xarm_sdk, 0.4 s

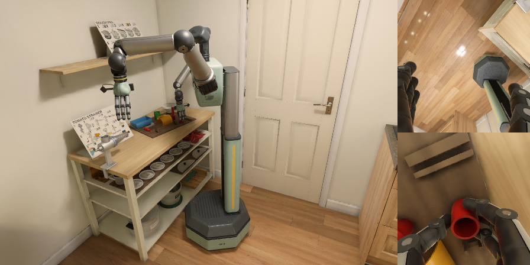R 233 -510 46, -1 0 -100, -42 91 0, 32, tips 0 -24 144, 23 8 146, 0 26 146, -23 13 146. L 496 459 489, 0 0 -100, 0 -100 0, 126, tips 0 76 145, 23 -74 147, 0 -74 147, -23 -74 147. Base. Camera 237 1621 886, -7 -90 -42, -99 10 -5
right.set_servo_cartesian([233.4, -509.8, 46.2, 179.9, -0.9, -155.4])
right.set_gripper_position(215)
right.move_thumb(0.0, -24.1, 144.2)
right.move_index(23.0, 7.5, 146.1)
right.move_middle(0.0, 25.6, 146.4)
right.move_ring(-23.0, 12.8, 146.1)
left.set_servo_cartesian([496.4, 458.5, 489.0, 180.0, 0.1, 0.0])
left.set_gripper_position(850)
left.move_thumb(0.0, 75.7, 144.9)
left.move_index(23.0, -74.1, 146.5)
left.move_middle(0.0, -74.1, 146.5)
left.move_ring(-23.0, -74.1, 146.5)
base.move(0.0, 0.0, 0.0)

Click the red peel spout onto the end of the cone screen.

right.set_servo_cartesian([235.4, -508.5, 66.3, 179.1, -0.8, -155.9])
right.set_gripper_position(115)
right.move_thumb(0.0, -4.3, 136.3)
right.move_index(23.0, -3.5, 141.1)
right.move_middle(0.0, 13.5, 143.4)
right.move_ring(-23.0, 1.7, 142.0)
left.set_servo_cartesian([496.3, 458.4, 489.1, 180.0, 0.1, 0.0])
base.move(-0.2, 0.0, 0.0)
